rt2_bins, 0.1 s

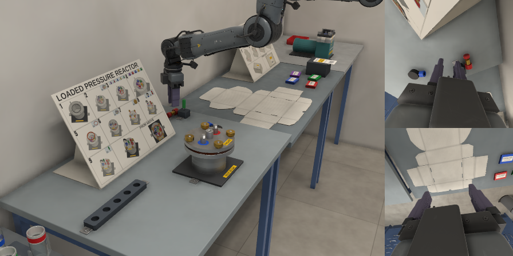R 200 -270 1099, 0 0 -100, 0 -100 0, 94. L 424 203 913, 0 0 -100, 76 -66 0, 28. Base. Camera -321 1489 1510, 41 -80 -43, -89 -46 1

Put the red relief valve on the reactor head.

0 128 128 128 128 128 128 0 138 118 121 126 129 160 179 128 128 128
